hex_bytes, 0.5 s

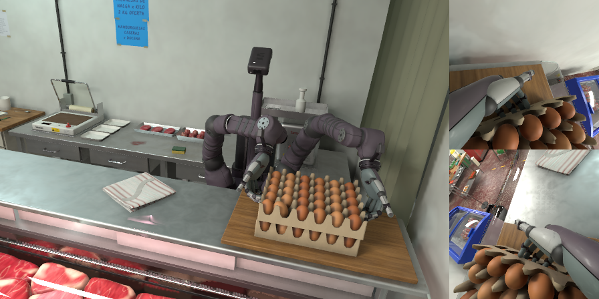R 163 572 956, 36 49 -79, -79 61 2, 0, tips 73 102 97, 23 60 136, 5 61 144, -12 53 135, -30 49 116. L 435 572 885, -67 52 -53, -73 -59 35, 0, tips 76 -101 96, 22 -58 135, 5 -61 144, -12 -53 135, -29 -49 115. Camera 669, 2 40 92, 100 -5 0

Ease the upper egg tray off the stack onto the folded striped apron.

87B77F79D7FF801801FFF7B482C7DD8008008007FC7F380380080080080080080087689479A7FF7FF801FFF7A97CA7E38008008007FB816803800800800800800800
